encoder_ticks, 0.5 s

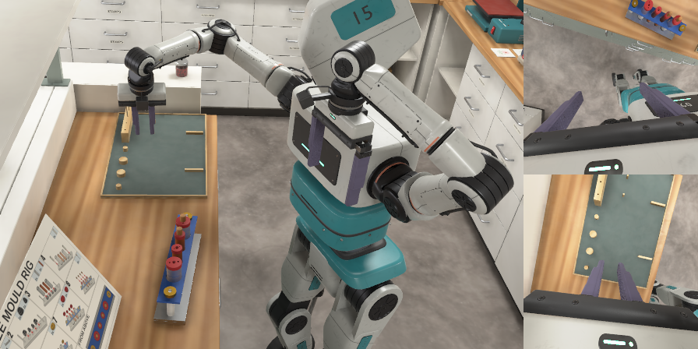R joints 127 69 -121 97 -88 103 -47, 415 -477 199, -9 -24 -97, -94 33 1, 30. L joints 161 47 -104 105 -32 114 -115, 252 215 455, 0 0 -100, 0 -100 0, 128. Torso joints 399. Base. Camera 870 970 1169, -41 -69 -60, -88 47 7
3493,2832,671,3152,1051,3218,1509,30,3882,2578,860,3237,1686,3342,736,128,399,0,0,2048

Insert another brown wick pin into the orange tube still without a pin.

3495,2938,680,3011,919,3213,1218,30,3882,2578,860,3237,1686,3342,736,128,399,0,0,2048
